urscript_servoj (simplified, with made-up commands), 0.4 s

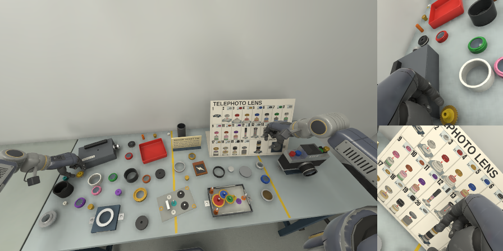R joints 87 75 -89 96 76 -55 0, 481 -399 191, 0 0 -100, 99 17 0, 14, tips 15 26 124, 15 68 125, 6 44 74, -10 40 66, -22 39 59. L joints 63 66 -89 36 114 -67 -91, 518 468 40, 0 0 -100, -62 78 0, 18, tips 15 -24 124, 15 -69 126, 6 -44 74, -10 -40 66, -21 -39 59. Torso joints 687. Base. Camera 114 -9 701, 70 -8 -71, -11 -99 0
right: servoj([1.5127, 1.3162, -1.5580, 1.6829, 1.3224, -0.9639, -0.0055])
right: rq_move(217)
right: set_thumb([0.015, 0.026, 0.124])
right: set_index([0.015, 0.068, 0.125])
right: set_middle([0.006, 0.044, 0.074])
right: set_ring([-0.010, 0.040, 0.066])
right: set_little([-0.022, 0.039, 0.059])
left: servoj([1.0944, 1.1588, -1.5489, 0.6226, 1.9944, -1.1722, -1.5839])
left: rq_move(208)
left: set_thumb([0.015, -0.024, 0.124])
left: set_index([0.015, -0.069, 0.126])
left: set_middle([0.006, -0.044, 0.074])
left: set_ring([-0.010, -0.040, 0.066])
left: set_little([-0.021, -0.039, 0.059])
set_torso([0.687])
set_base([0.000, 0.000, 0.0000])

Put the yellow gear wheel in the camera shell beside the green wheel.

right: rq_move(218)
right: set_index([0.015, 0.066, 0.125])
right: set_ring([-0.010, 0.041, 0.065])
left: servoj([1.0861, 1.1518, -1.5447, 0.6081, 1.9930, -1.1686, -1.5939])
left: rq_move(212)
left: set_thumb([0.015, -0.026, 0.124])
left: set_index([0.015, -0.066, 0.126])
left: set_middle([0.007, -0.044, 0.074])
left: set_ring([-0.010, -0.040, 0.065])
left: set_little([-0.022, -0.039, 0.059])
set_base([0.000, 0.000, -0.0001])
